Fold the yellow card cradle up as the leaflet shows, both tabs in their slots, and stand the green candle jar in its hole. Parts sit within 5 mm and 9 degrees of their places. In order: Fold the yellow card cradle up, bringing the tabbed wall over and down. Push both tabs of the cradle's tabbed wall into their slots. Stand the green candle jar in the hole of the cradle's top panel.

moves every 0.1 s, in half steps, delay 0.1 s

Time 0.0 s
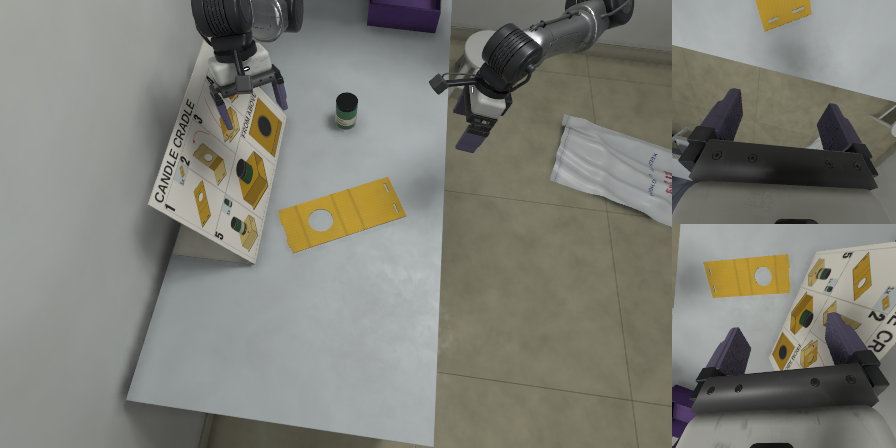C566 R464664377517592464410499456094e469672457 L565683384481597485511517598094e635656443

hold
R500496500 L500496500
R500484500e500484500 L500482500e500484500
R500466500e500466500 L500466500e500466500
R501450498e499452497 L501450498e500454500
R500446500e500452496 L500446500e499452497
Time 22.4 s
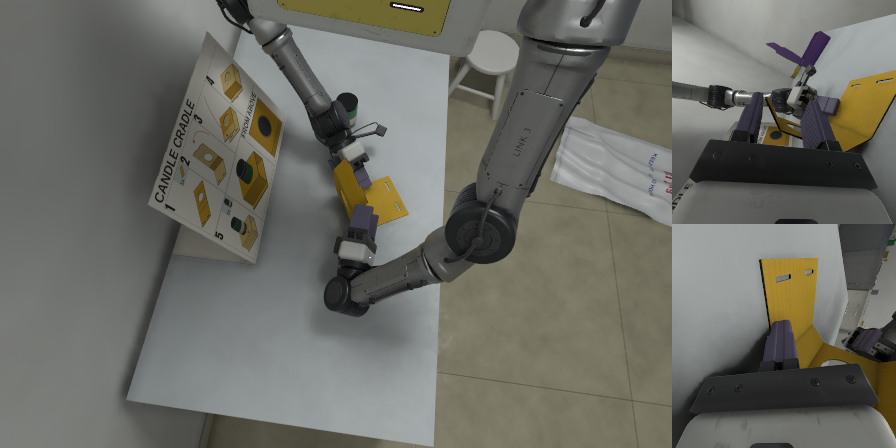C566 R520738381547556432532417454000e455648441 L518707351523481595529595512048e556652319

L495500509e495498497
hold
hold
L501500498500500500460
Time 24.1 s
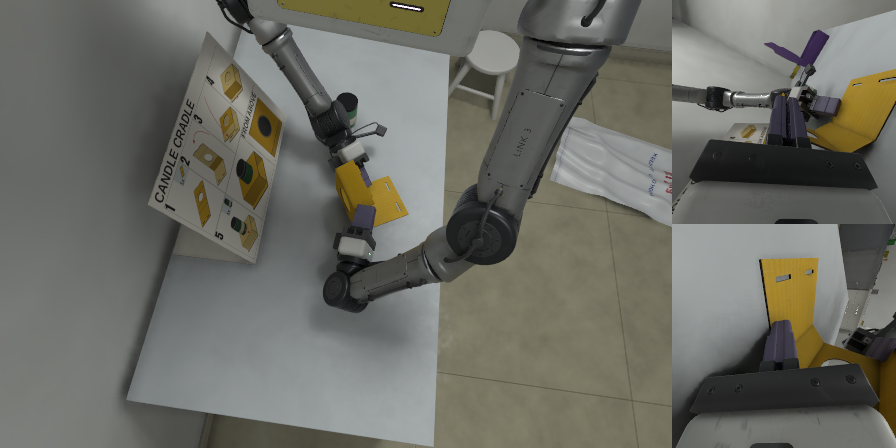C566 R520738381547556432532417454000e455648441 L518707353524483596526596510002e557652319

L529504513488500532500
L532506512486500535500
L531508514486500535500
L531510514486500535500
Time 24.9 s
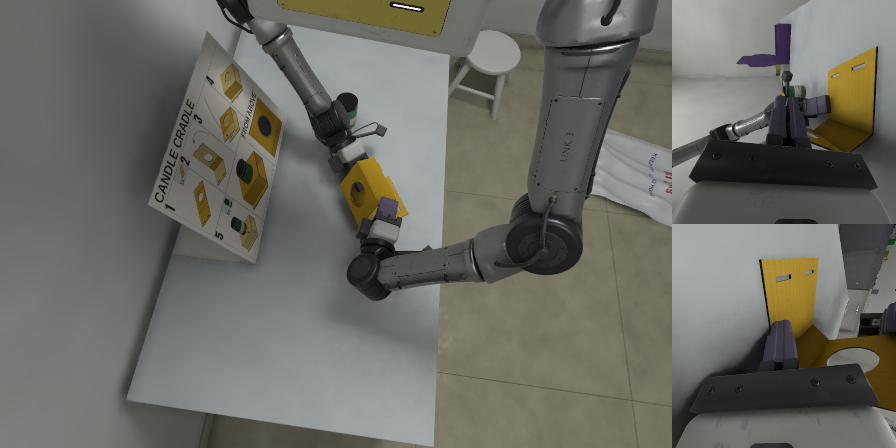C566 R520738381547556432532417454000e455648441 L531711358525514596479597491002e577649314

L526520511484500535500
L525520509484504535500
L525522509483506532500
L523524508481508531500
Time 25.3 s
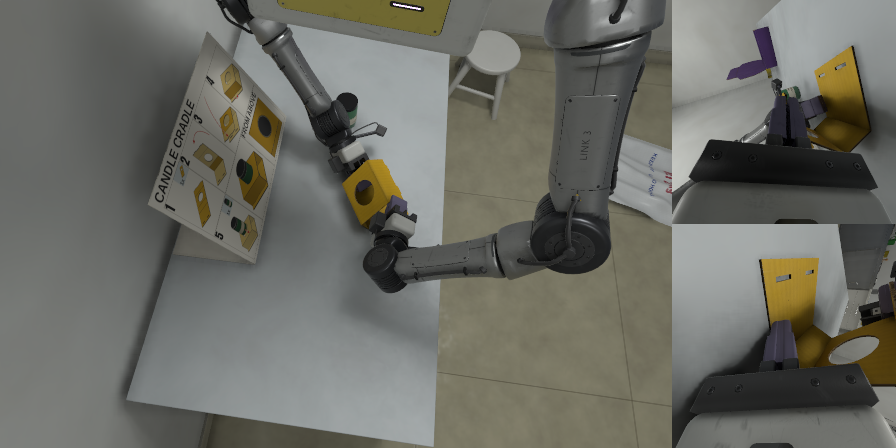C566 R520738381547556432532417454000e455648441 L536715360521530593456588482002e586647314

L521524507479510532500
L518526505479510532500
L518528505479510532500
L516528504477508531500
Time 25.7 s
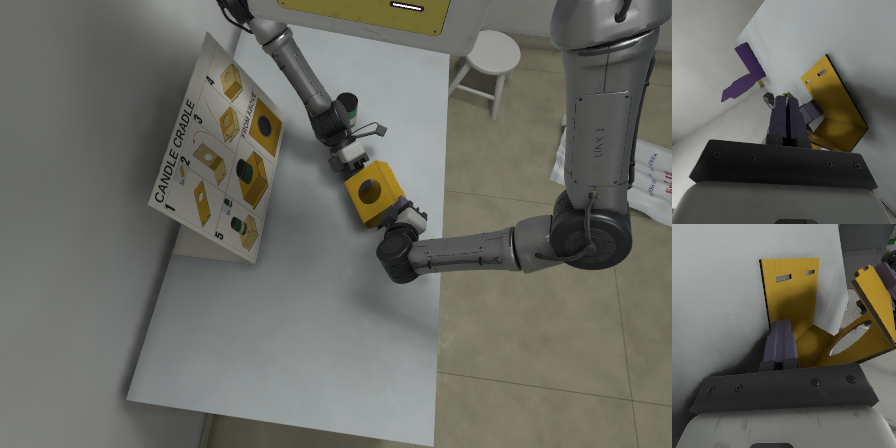C566 R520738381547556432532417454000e455648441 L540720362517546587437573474002e593645315

L516528504477508531500
L515530501477508531500
L511530501477508531500
L509530500477504531500
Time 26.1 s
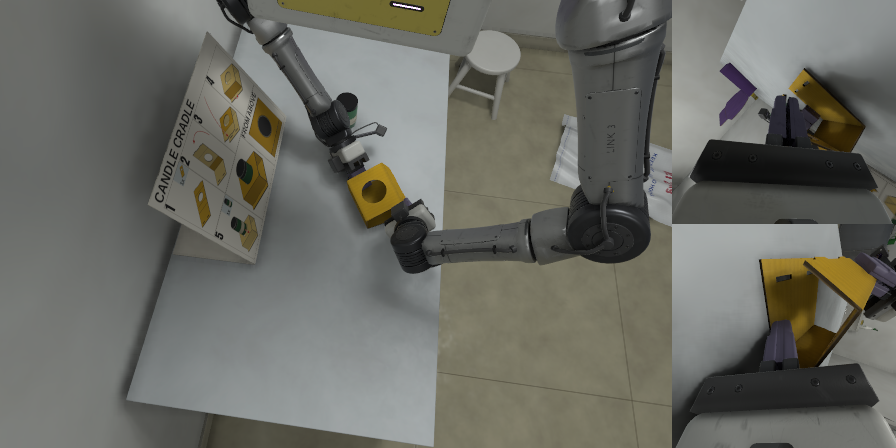C566 R520738381547556432532417454000e455648441 L543726363508561579421552468002e599644317

L508530502480504530500
L507528499484502526500
L503522499489500521500
L501512498493500512500
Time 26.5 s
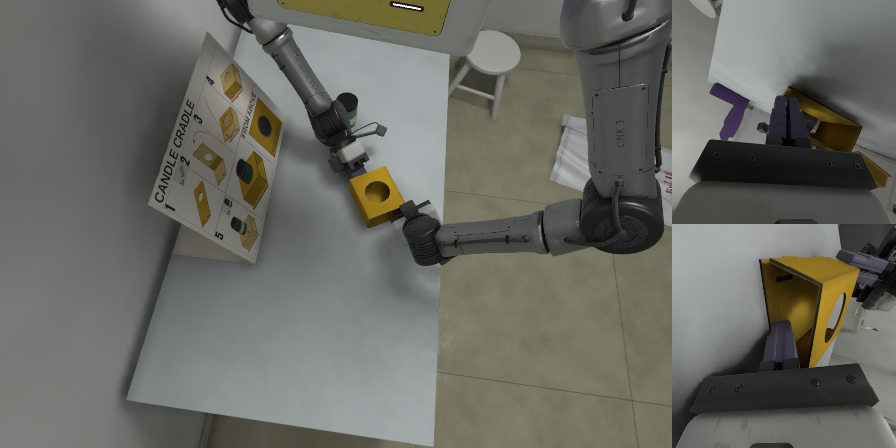C566 R520738381547556432532417454000e455648441 L545732363495570571412530464002e605643321

hold
hold
L497502496497500510500
L496504495495500518500e507496499
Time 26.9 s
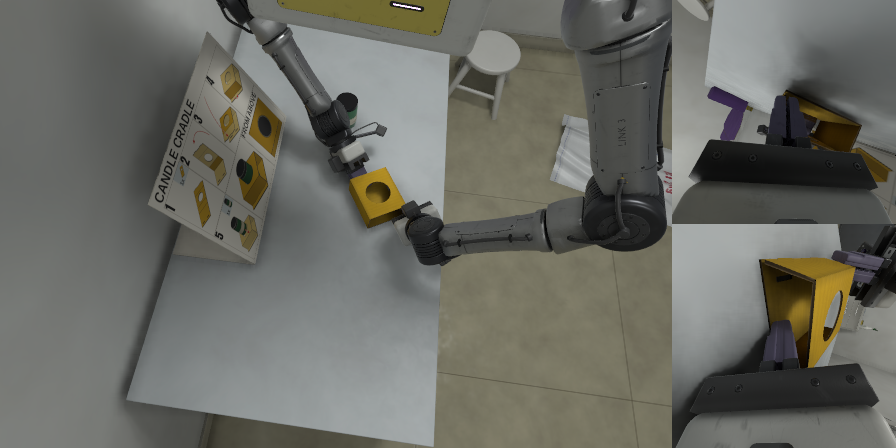C566 R520738381547556432532417454000e455648441 L544733363492571570410526464002e606643322

L494504494496500520500
L494504494495502522500
L495506497493502526500
L496506498489500528500
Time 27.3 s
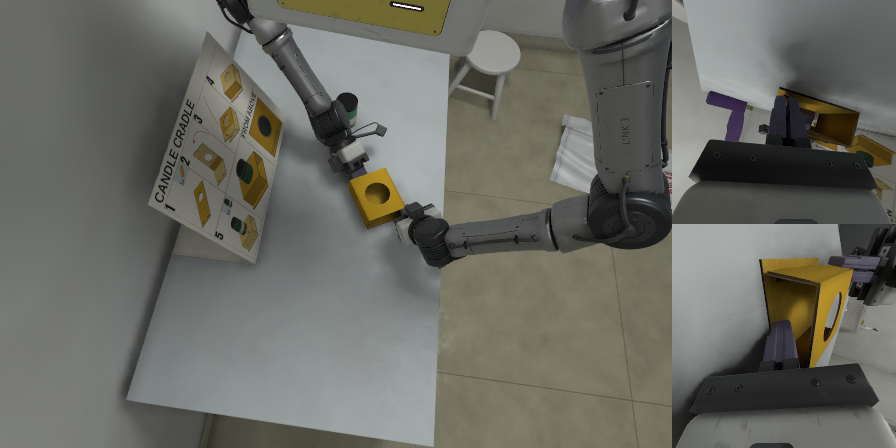C566 R520738381547556432532417454000e455648441 L543734362483570569408513464002e607643322

L495504497491500522500
L491504495492500514500
L485504494
L485504494
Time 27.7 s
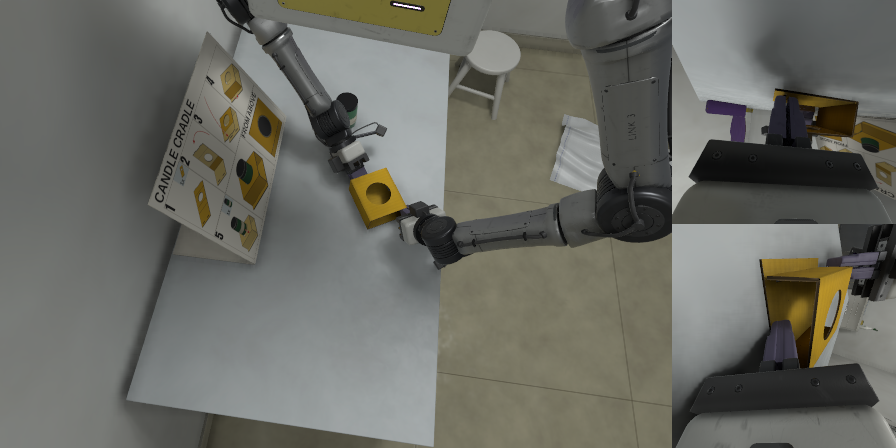C566 R520738381547556432532417454000e455648441 L543734362474570566407500464002e610642324

L489508494
L498510499
L500510500
L500510500498500499500
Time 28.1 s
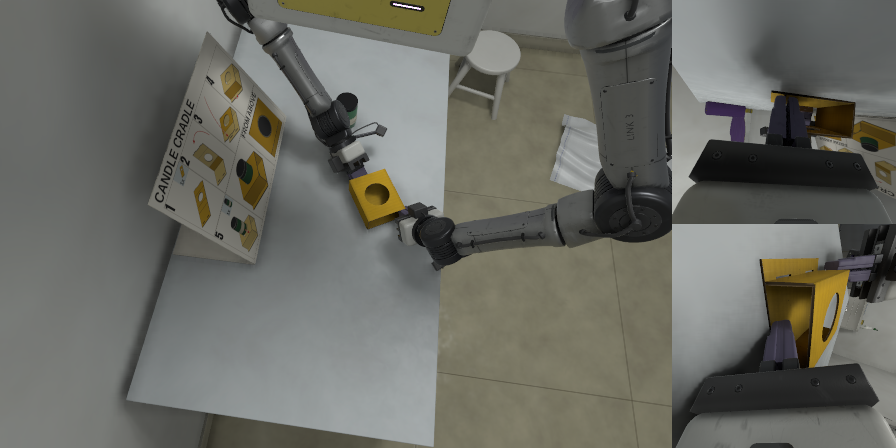C566 R520738381547556432532417454000e455648441 L542735362473570566407498464002e610643325

L502508501
L502506501
L502500501
L502494501
L502492501
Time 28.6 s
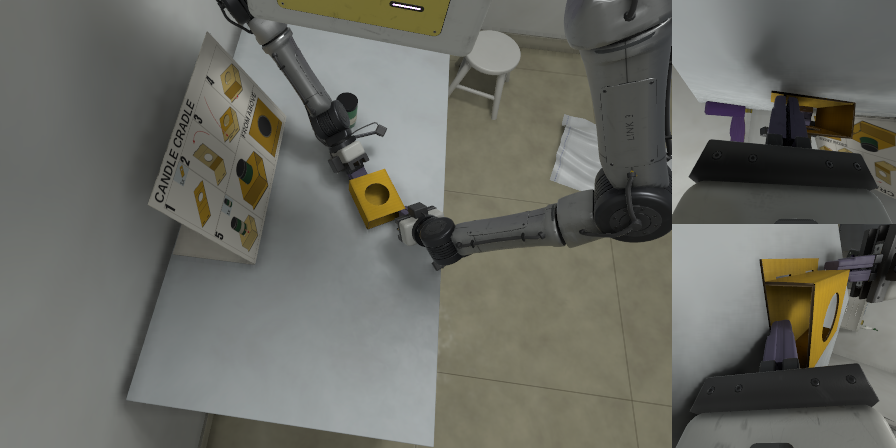C566 R520738381547556432532417454000e455648441 L542735362473571566407499464002e610643325

L500494500500500500500
hold
hold
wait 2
L501496498
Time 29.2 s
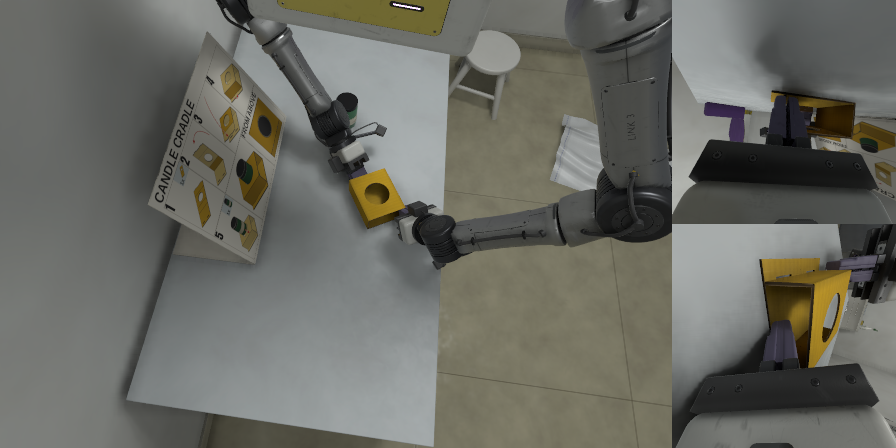C566 R520738381547556432532417454000e455648441 L542734362474572565407499463002e611642324

hold
L501496498
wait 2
L501502498
L501506498502500501514
L501506498
hold
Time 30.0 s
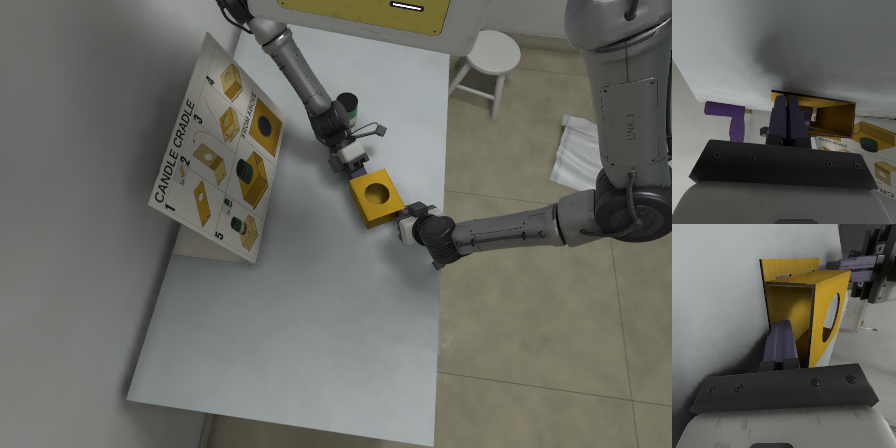C566 R520738381547556432532417454000e455648441 L542734362474571566407499463002e610642324

L500502500
hold
hold
L501498498
R496504500 L501494494
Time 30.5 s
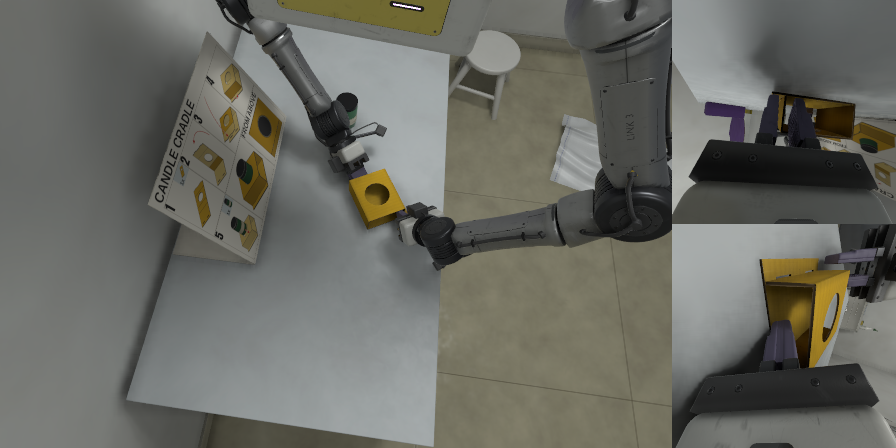C566 R520738381547556432532417454000e455648441 L543735362474571565407499463016e610643325

R495494502 L505486487
R493490510 L509476478
R490486519 L515466472502500501500
R492474532506496501500 L528452465505500503500
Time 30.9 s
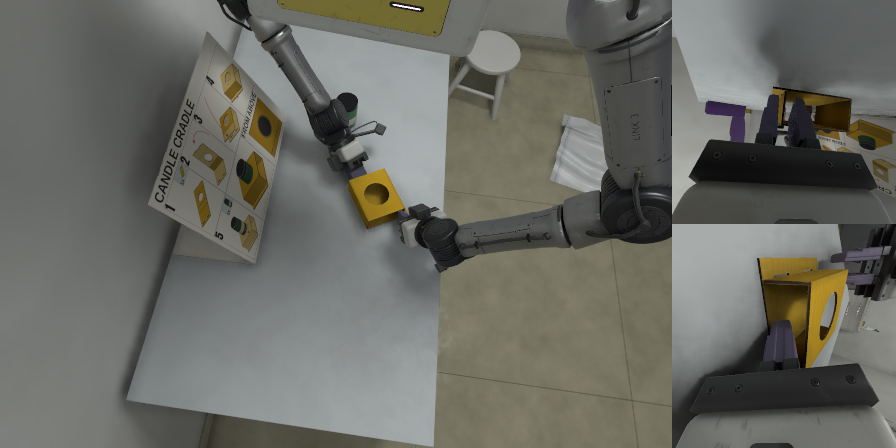C566 R519736382547557433533418453000e454646444 L544731358474571565407499464016e614639322

R490458540511492501500 L539442457510500503500
R495444538521486502500 L547434455513500505500
R505434530528480503500 L547432455515500506540
R508432523532476503500 L550430456515500506540
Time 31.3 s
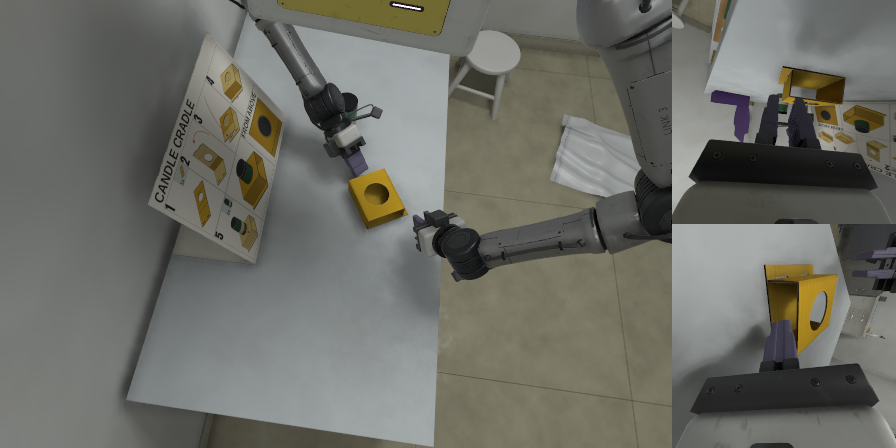C566 R517727389551565443537424447000e453636456 L552719350472566570407499463016e624629319

R506436523532476503540e510458541 L546432456513500505540
R502448526532476503540 L540442463512500504540
R498460529532476503540 L528456472510498503540e523464492
R497474530534476504540 L516476486506500501540
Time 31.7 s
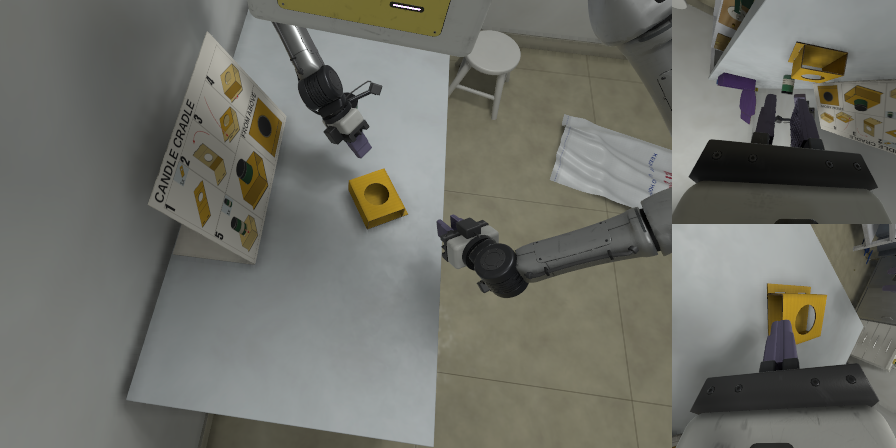C566 R518716394556575465547436439000e454630461 L560707342470560575407500463025e630622319

R495484531534476504540 L506492494502500501540
R492490532532476503540 L500500500502500501540
R491490534533476502540
R491492534533474502540 L500502500500500500500
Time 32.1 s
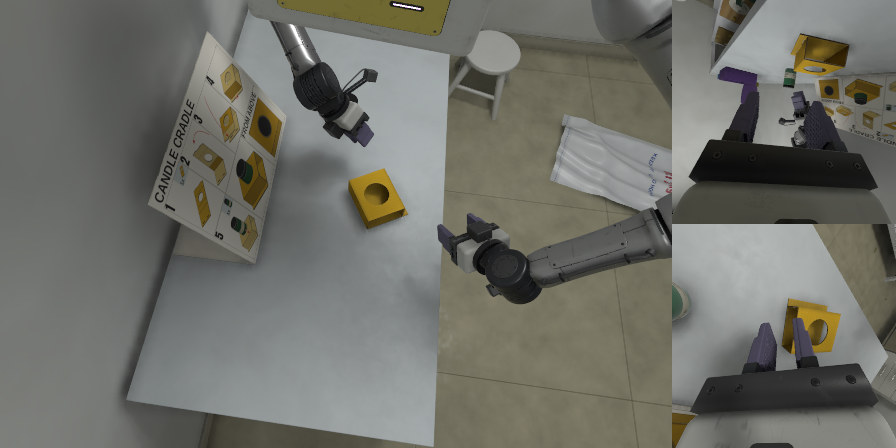C566 R517711400558581493560452435028e453630461 L562704340469557576407500463061e632619318

R492490532532474503540
R492490532534476504538
R492490532534476504500
R489492533534476504500
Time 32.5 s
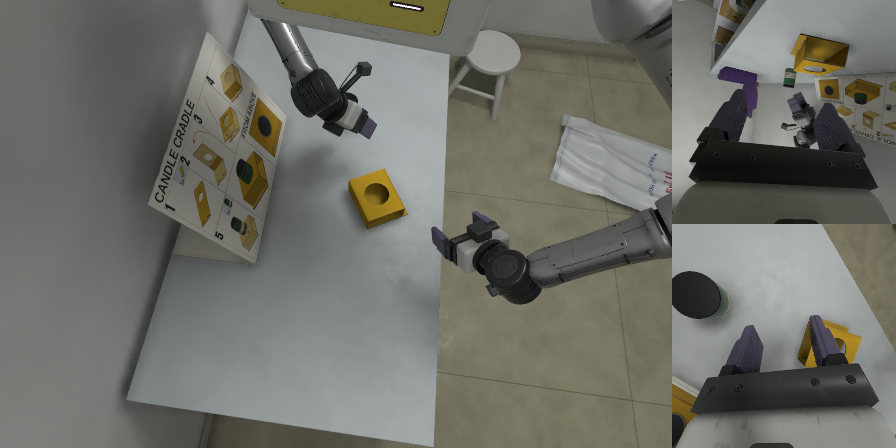C566 R515709408554580526573471438069e452635457 L562704340469557576407500463083e631619318

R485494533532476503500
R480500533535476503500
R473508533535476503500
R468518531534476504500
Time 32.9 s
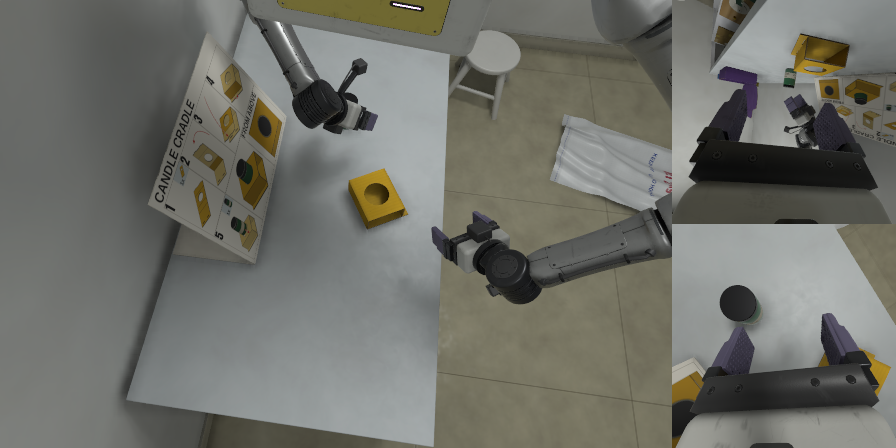C566 R513708414547573549582485445084e451639453 L562704340469557576407500463083e631619318

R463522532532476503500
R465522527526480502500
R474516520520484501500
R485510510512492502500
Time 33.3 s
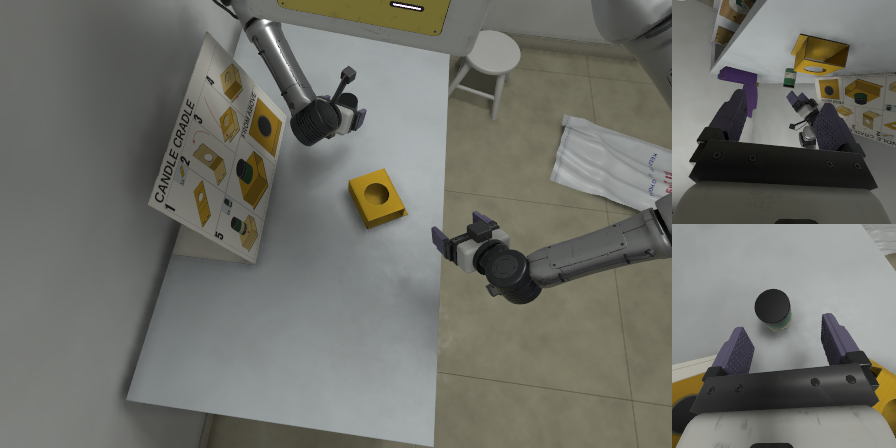C566 R505712421535560572591498458084e449645446 L562704340469557576407500463083e631619318

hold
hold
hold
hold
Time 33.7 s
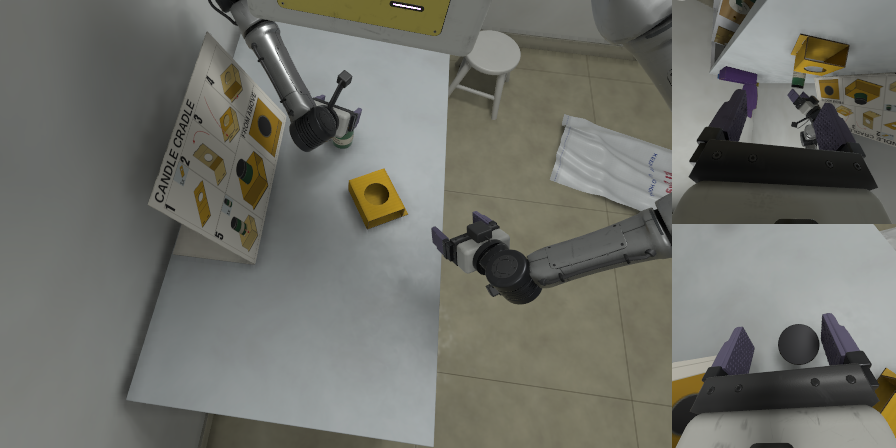C566 R504713422532557575592500460084e449645445 L562704340469557576407500463083e631619318

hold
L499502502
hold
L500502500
